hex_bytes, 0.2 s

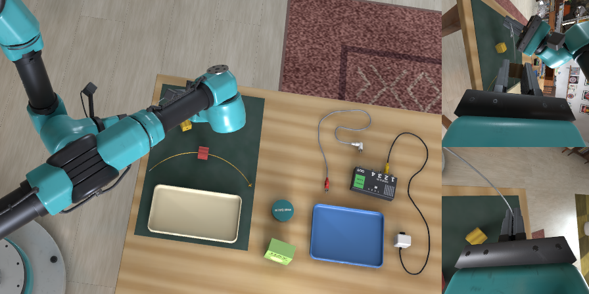R -18 1348 683, -57 62 54, 11 -60 80, 0. L -118 1283 575, 80 40 44, 54 -80 -26, 24. Camera 2142, 6 93 37, 100 -6 0

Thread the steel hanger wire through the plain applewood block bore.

84A7F480B83584A767F7B7F47EC80A800800800FFF
